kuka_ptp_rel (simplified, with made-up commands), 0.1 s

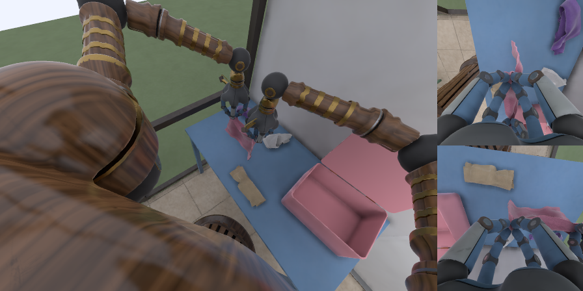R joints 10 80 -90 104 80 -92 63, 543 141 1079, 0 0 -100, 86 50 0, 11, tips 0 -13 178, 14 3 178, 1 18 175, -12 3 177. L joints 58 104 -110 116 94 -66 -100, 602 307 1079, 0 0 -100, 91 42 0, 10, tips 0 15 179, 14 -1 179, -2 -14 179, -16 1 180. Torso joints 459. Base. Head 35 58. Camera 95 43 1685, 43 30 -85, 57 -82 0

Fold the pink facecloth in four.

R: PTP_REL {A1 -0.07, A2 -0.26, A3 -0.20, A4 -0.46, A5 -0.30, A6 0.20, A7 -0.36}
R: GRIP(0.0)
L: PTP_REL {A1 -0.32, A2 -0.79, A3 -0.60, A4 -0.57, A5 -0.77, A6 0.18, A7 -0.03}
L: GRIP(0.0)
